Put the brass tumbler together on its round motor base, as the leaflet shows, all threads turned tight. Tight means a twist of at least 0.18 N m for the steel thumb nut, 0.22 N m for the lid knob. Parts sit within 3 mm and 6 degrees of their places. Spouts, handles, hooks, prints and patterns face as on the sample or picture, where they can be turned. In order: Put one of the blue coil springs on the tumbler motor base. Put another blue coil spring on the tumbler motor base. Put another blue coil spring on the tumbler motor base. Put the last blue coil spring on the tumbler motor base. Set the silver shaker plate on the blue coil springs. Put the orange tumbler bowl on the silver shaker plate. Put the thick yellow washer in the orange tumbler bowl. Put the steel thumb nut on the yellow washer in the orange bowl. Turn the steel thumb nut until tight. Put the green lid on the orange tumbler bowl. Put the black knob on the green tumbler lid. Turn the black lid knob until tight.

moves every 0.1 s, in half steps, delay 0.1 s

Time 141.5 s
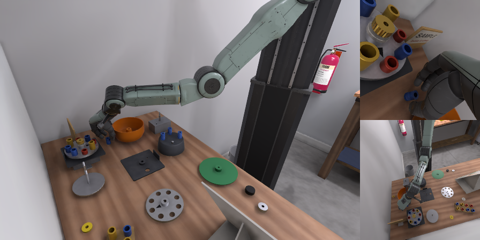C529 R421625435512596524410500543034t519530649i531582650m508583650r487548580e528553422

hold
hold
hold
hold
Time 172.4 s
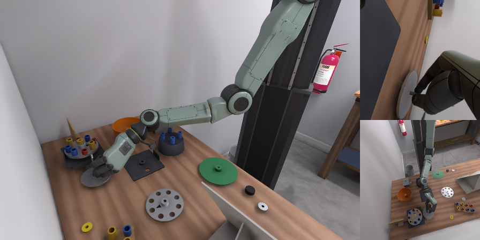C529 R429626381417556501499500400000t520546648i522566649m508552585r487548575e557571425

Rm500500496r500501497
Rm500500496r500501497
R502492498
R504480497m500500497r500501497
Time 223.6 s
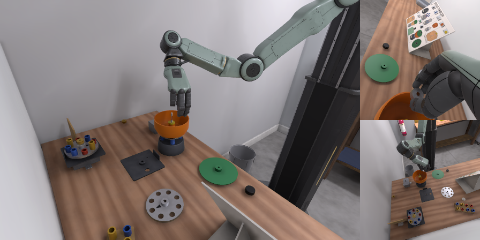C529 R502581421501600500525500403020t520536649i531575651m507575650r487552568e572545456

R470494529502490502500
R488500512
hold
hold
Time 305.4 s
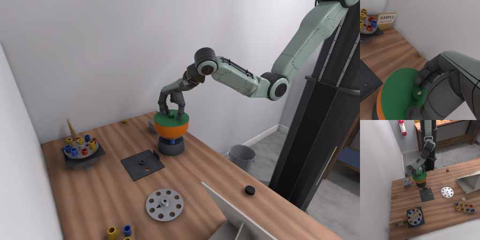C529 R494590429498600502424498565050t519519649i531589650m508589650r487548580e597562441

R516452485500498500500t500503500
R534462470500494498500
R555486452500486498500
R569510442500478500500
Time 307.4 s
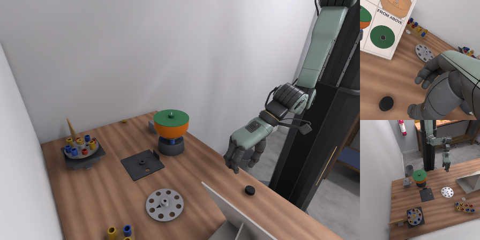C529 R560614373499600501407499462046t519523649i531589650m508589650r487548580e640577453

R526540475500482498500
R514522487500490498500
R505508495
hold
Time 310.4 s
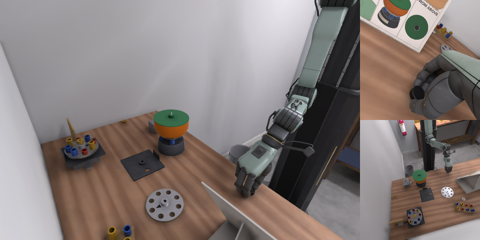C529 R565629368500600500413500451027t520534648i531580650m508579650r487548576e641577455

R482444515500486500500t500509498i499495499r500500497
R466440530500478500500r500501497
R449446545500470500500t500511498m500494499r500501497
R438452553500466500500t501512498i499494499r500501497
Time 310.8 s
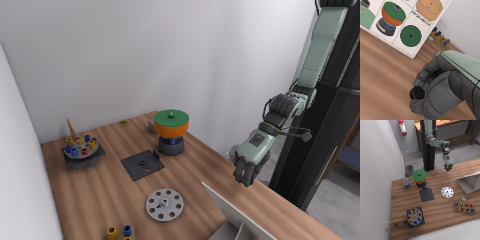C529 R561618371500600500418500442026t520534648i531580650m508579649r487549572e640577455

R434454556500464500500t501513497m500494498r500501497
R434456556500464500500m500493498
R434458556500464500500i499494498r500501498
R434458556502464500500r500502499
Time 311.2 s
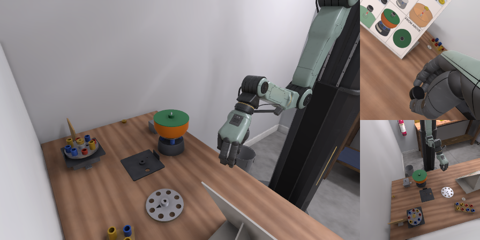C529 R547608383500600499437500422026t519534649i531580650m508579650r487550569e632576453

R434458556502464500500
R434458556500464500500
R434458556500464500500
R434456556502464500500
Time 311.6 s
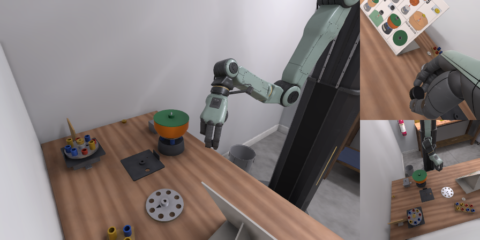C529 R532599396500600499461499408026t519534649i531580650m508579650r487552568e616572451

R437456557502464500500
R436458555502464500500
R434458556500464500500
R434456556500464500500
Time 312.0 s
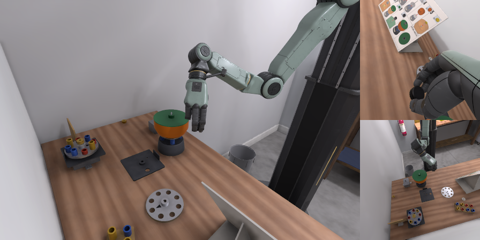C529 R518589409500600500489500401026t519534649i531580650m508579650r487552568e595563453

R436458555502464500500
R438464553502466500500
R440470551500470500500
R447478545500472500500
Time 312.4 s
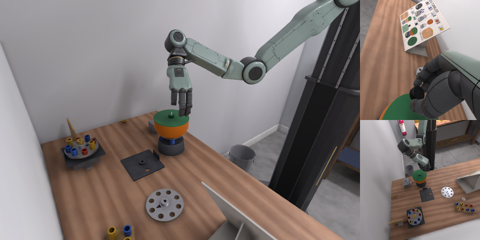C529 R504580421500600500517500401026t519534649i531580650m508579650r487552568e575548456

R459488535502478502500
R473496523502488502500
R489498510
R498498502500498500500
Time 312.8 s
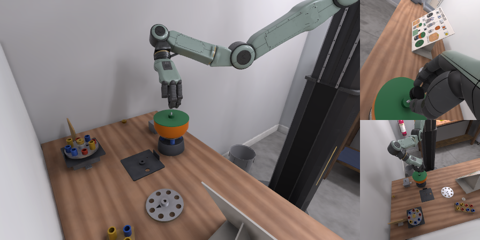C529 R494577429501600500533500406026t519534649i531580650m508579650r487552568e563534459

hold
R500500500500500502500
hold
hold
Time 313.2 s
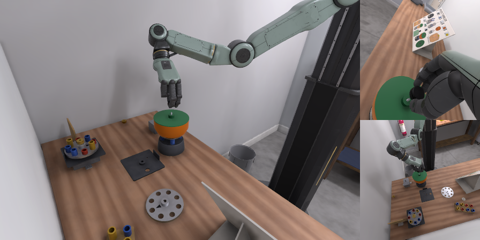C529 R494577429500600500534500406026t519534649i531580650m508579650r487552568e563534459

R500512500
R498524500
R498528500
R498526500
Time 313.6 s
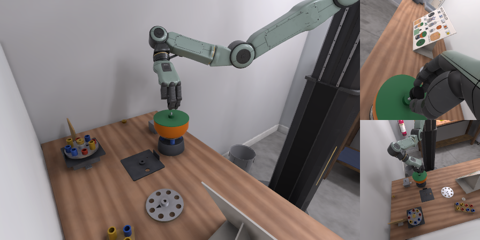C529 R494580429500600500534500406026t519534649i531580650m508579650r487552568e563534459

R500516500
hold
hold
R500504500
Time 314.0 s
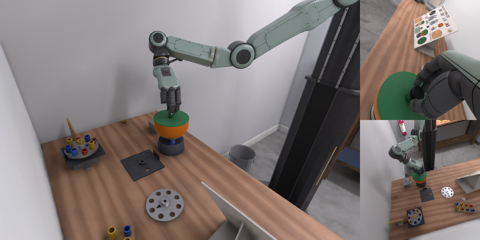C529 R493583429500600500534500406026t519534649i531580650m508579650r487552568e564535459

R500510500
R500512500
R500510500
hold
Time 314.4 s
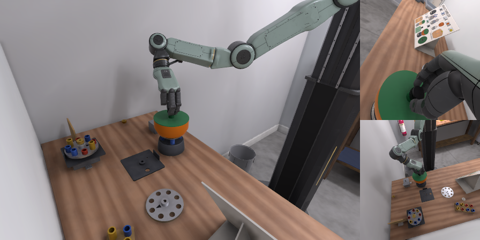C529 R494585429500600500534500406026t520534649i531580650m508579650r487552568e564535459

R500502500
hold
hold
R500502500500506500500t501520494i499490497m500489495r500499501
R502502500500514500500t503530489i498484495m499484493
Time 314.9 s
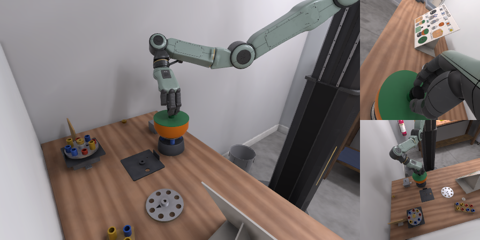C529 R494585429500600500533500406026t520534649i531580650m508579650r487552568e564535459

R502502500500522500500t503531489
R500502500500534500500t504532489r499500499
R500502500500552500500
R502502500500566500500i498484496r500501499
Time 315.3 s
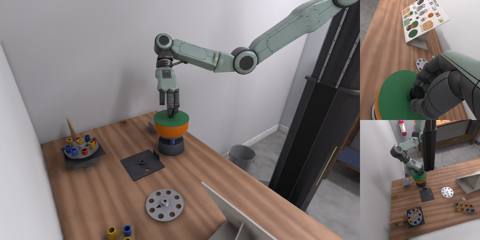C529 R494586430500600500505500400024t519535649i531579649m507577649r486551568e571544461

R502502500500576500500
R500502500500580500500
R502502500500582500500
R502502500500580500500
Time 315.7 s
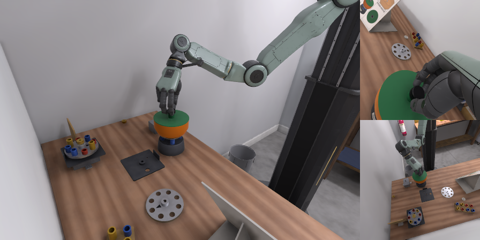C529 R494586430500600500455500411023t518535649i532579650m507577649r487552567e582554461

R500502498500578500500
R500502498500576502500
R500502498502574502500
R500502498502574500500
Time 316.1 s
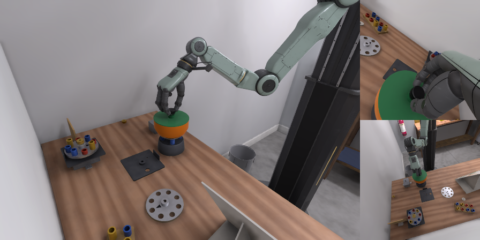C529 R494586430500600499413500451023t518535649i532578650m507577649r487552567e595563457

R500502498502574500500
R500504500502574500500t506532489i497485495
R500502500502574500500
R500502498502574500500
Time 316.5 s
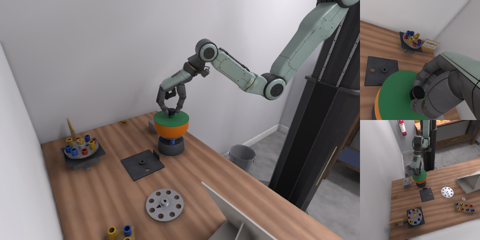C529 R495586429501600499400501505023t518535649i532578650m507577649r487552567e600566451

R498504498502576500500
R498504498502578500500
R500502500502580500500
R498502500502582500500
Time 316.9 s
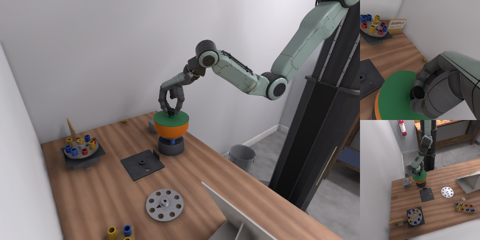C529 R495586429500600499420501560023t519535649i532578650m507577649r487552567e597562444

R498502500502582498500
R498502500502572498500
R498502500502560500500
R500502500502544500500
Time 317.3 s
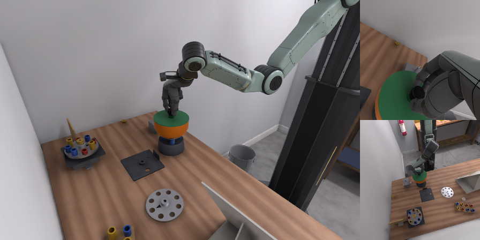C529 R494586429499600500465500594023t519535649i532578649m507577649r487552567e586553436

R500502500500528498500t506532488i497484495
R498502502500514498500
hold
hold
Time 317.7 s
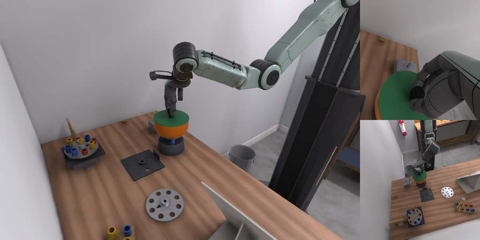C529 R494586429500600500483500599023t519535649i532578650m507577649r487552567e581548433

Rt504526492i497487496m500489496
Rt501510498i499495499m500496499
R500502502500498500500t500499500i501500500m500501500
R500502500500496500500i500501500
R500504500500484498500i500501500m500501500
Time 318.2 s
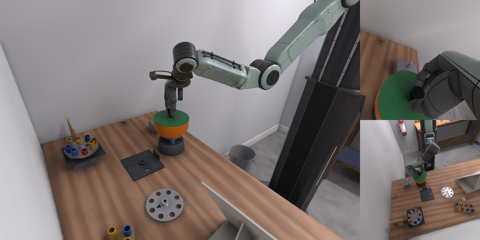C529 R494586429500600500483500599025t519533649i532579650m507577649r487552567e581548433

R500504500500470498500t500500499i499501500m500501500
R500502500500448500500t500498500i500502500m500503500
R500500500500428502500t500494500i500506500m500507500r500499503
R500500502500420502500t500494500i500506500m501508500r500499506
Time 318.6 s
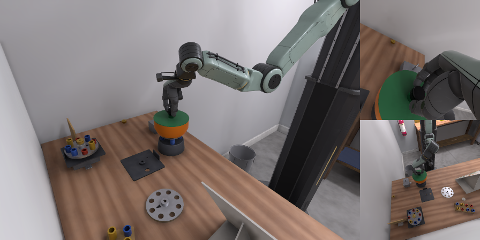C529 R494586429501600500460500592029t519532649i531581650m507580649r487552567e586553435

R500500502500418500500t500497500i499504500m501504500r500499506
R500500502498420500500i499500500m501500500r500499507
R500500502498422500500r500499506
R500500500498424500500r500498505
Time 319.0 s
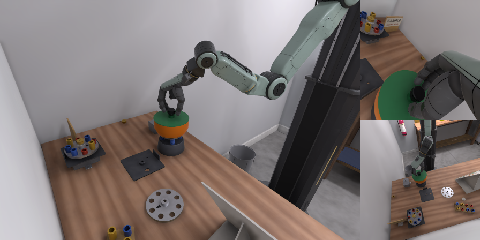C529 R494586429501600500414501551040t519527649i531586650m508586649r487551574e597563444

R500500500498428502500
R498498502498428502500r500499502
R498500502498428500500
R498500500498428498500
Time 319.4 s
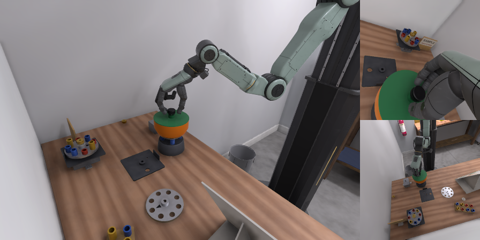C529 R494586429500600501401500489038t519527649i531585650m508585649r487549579e600566453

R498500500498428500500
R498500500498428500500
R500500500500426498500
R498498500500424498500
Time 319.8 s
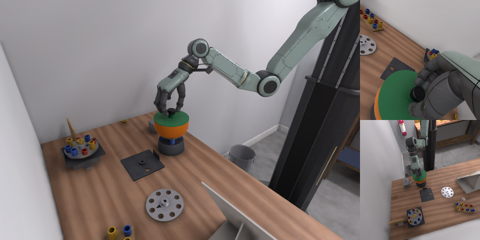C529 R494586429500600501417500444038t519527649i531585650m508585649r487549580e595563457

R498498500498422498500
R498498500498422498500
R498500500500420498500
R498498500500420498500
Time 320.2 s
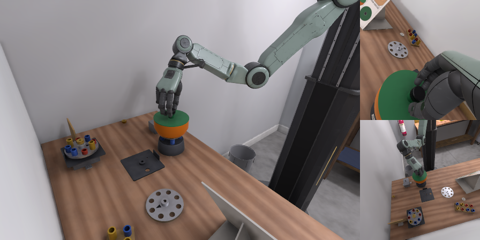C529 R494586429499600500463500407038t519527649i531585650m508585649r487549580e583555461

R500498500500428498500
R500498500500432498500
R500498498500436500500
R500498498500442500500
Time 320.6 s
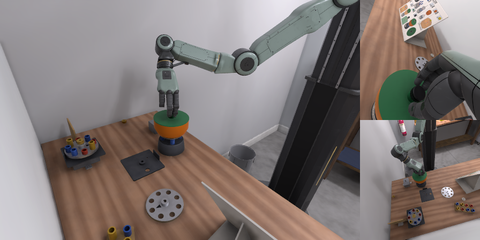C529 R494586429500600500520500402038t519527649i531585650m508585649r487549580e568540460

R500498498500454500500
R500498500500468500500
R502500500500482500500
hold
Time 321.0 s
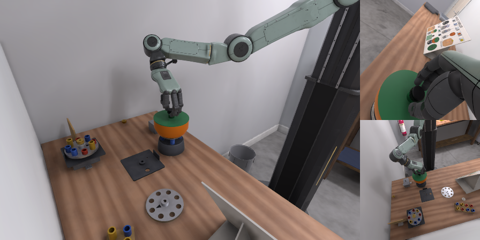C529 R494586429500600500553500415038t519527649i531585650m508585649r487549580e559527457

R500498500
hold
Rt500501500m500501500
Rt500504500i500497500m500497500
Rt500505500i500496500m500496500
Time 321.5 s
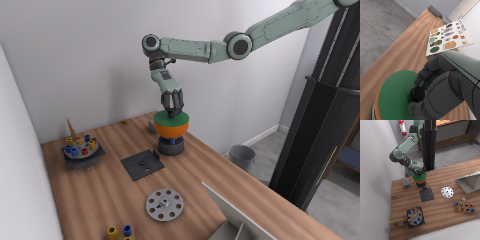C529 R494586429500600500555500417038t519527649i531585650m508585649r487549580e558526457

Rt500505500i500495500
R500500500500502500500t500505500i500495500m500496500
Rt501500500i500495500m500496501
R500500500500502500500t500499500i501500500
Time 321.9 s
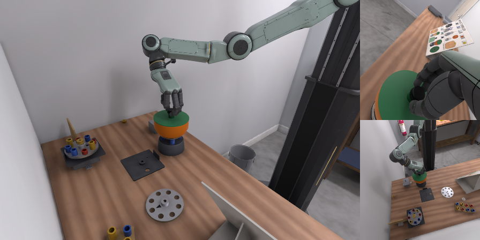C529 R494586429500600500555500416028t519532649i531580650m508580649r487549580e558526457

R500500500500510500500i500501500m500495500
R500500500500522500500t501508498i499496499m500497498r500500499
R500500502500538500500t502520495i498490498m500492497r500500497
R501500504500552500500t503527492i498486496m500490495r500500496
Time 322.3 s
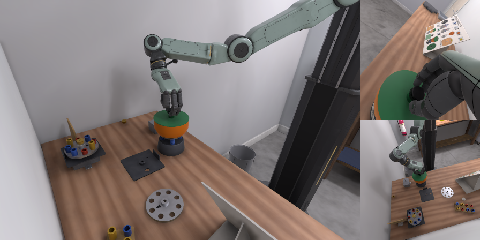C529 R494586429500600500544500410027t519532649i531579650m508577650r487549580e562533459

R500500502500558500500t502523493i499488497
R502500502500562500500t503525492i498486496m499488495r500500497
R502500500500570500500t503528490i498485495m499487494r500500497
R502500500500576500500t504531489i497483495m499486494r500500497
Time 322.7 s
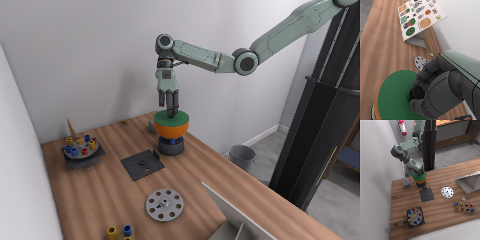C529 R494586429500600500506500400024t519534648i531578650m508577649r487549576e571544461

R502500500500578500500r500500497
R502500500500580500500r500501497
R502500500500580502500r500501497
R502500500500578502500
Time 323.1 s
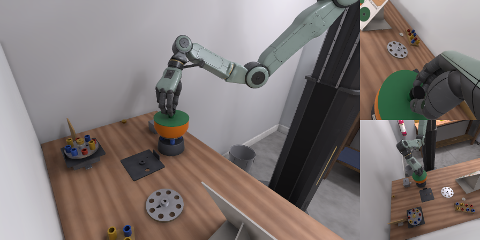C529 R494586430501600500441500419023t519535648i531578650m508576649r487549571e589560459

R502500498500576500500r500501497
R500500498502574500500
R500500498502574500500
R500500498502574500500r500502499
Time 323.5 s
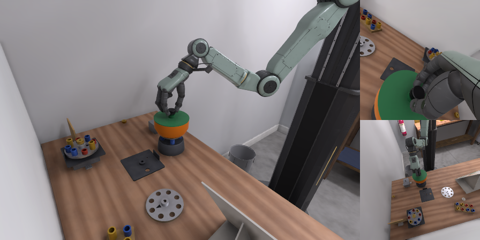C529 R494586430501600499409500458023t519534648i531578650m508576649r487550568e597564456

R500500498502572500500
R500500498502572500500
R500500498504574499500
R500500498504576499500
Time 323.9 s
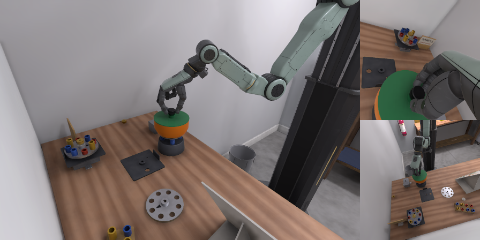C529 R494586430500600498402500521023t519535648i531578650m508576649r487552567e600565448

R498500498502576500500
R498500498502578498500
R497500496502580498500
R497500496504580497500
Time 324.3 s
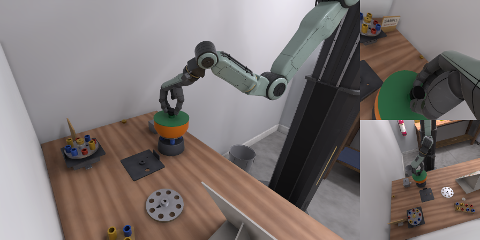C529 R495586429500600498425501566023t519534648i531578650m508576649r487552567e595561442

R500498498504572497500
R500498498502560498500
R498498498502542498500
R498498498502528498500
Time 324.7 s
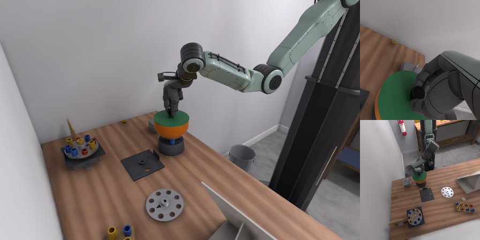C529 R494586429499600500474500597023t519535648i531578650m508576649r487552567e583550434

R500498500500514498500
R500498500500504498500
Rt504525491i498486495m500490496
Rt503522493i498488496m500492497
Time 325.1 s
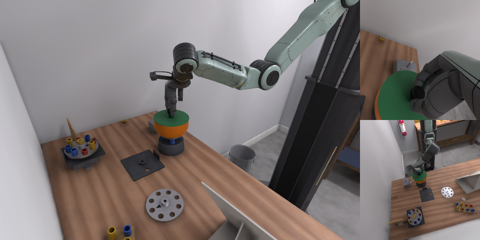C529 R494586429500600500484500599023t519535648i531578650m508576649r487552567e581548433

Rt503518495i498490497m500493498
Rt501507499i499496499m500497499
Rt500500501i500500501m500500499
R500500498500498500500t500500499i500501500
R500500498500496500500t500500499m500501500
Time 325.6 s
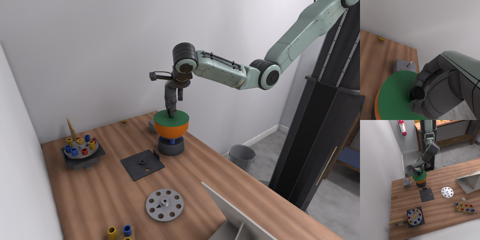C529 R494586429500600500483500599026t518533649i531579650m508577650r487552567e581548433

R500500500500486500500t500500499i500501499
R500500500500472500500t500498500i500502500m500502500
R500500500500450500500t501494500i500506500m500506500r500499503
R500500502500430500500i500504500m500507500r500498506
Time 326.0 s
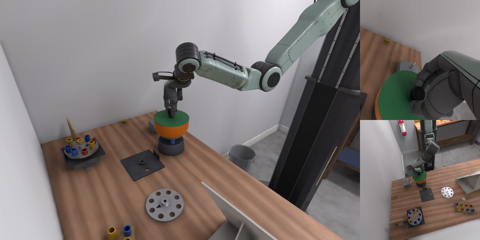C529 R494586429500600500472500596029t518532648i531581650m508579650r487552567e583550434

R502500502500420500500t501497500m500506500r500499506
R502500502500418500500m500502500r500499507
R500502502500420500500m500499500r500499506
R500502502498424500500r500498505
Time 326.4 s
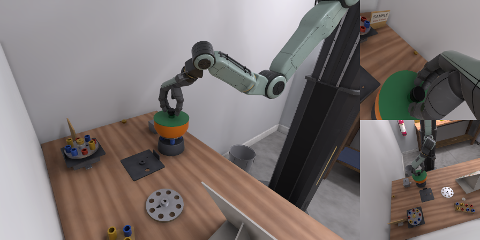C529 R494586429501600500424500565039t519527648i531585650m508586650r487551574e594561441

R500500502498426500500
R500500502498426502500
R498500502498428500500r500500501
R500502502498428500500
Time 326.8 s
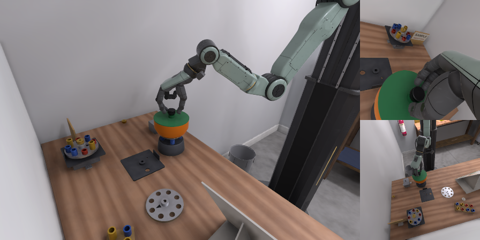C529 R494586429500600501400500505038t519527648i531585650m508585650r487549579e600566451

R498500500498428500500
R498502500498428498500
R498500500498428498500
R500500502498426498500
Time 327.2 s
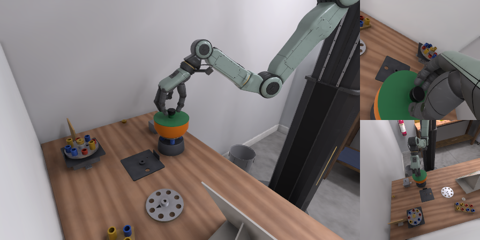C529 R494586429500600501410500457038t519527648i531585650m508585650r487549580e597564456

R498500502498424498500
R498500500500424498500
R498500500500422498500
R498500500500420498500
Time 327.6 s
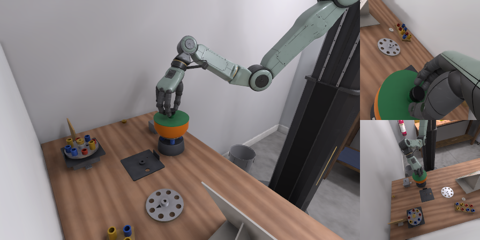C529 R494586430500600501448500415038t519527648i531585650m508585650r487549580e586558460

R500500500498420498500
R500498500498426498500
R500498500500432498500
R500498498500436500500
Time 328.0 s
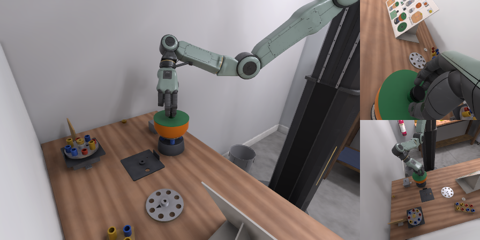C529 R494586429500600500512500401038t519527648i531585650m508585650r487549580e568540460

R500498498500442500500
R500498498502452500500
R500498500502466500500
R500498500500482500500
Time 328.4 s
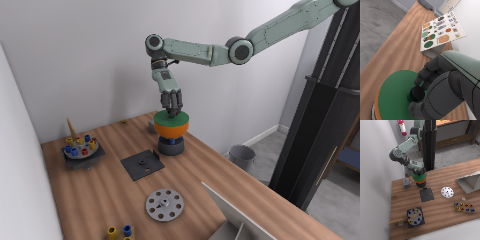C529 R494586429500600500548500412038t519527648i531585650m508585650r487549580e560529458

R500500500500494500500
hold
hold
hold
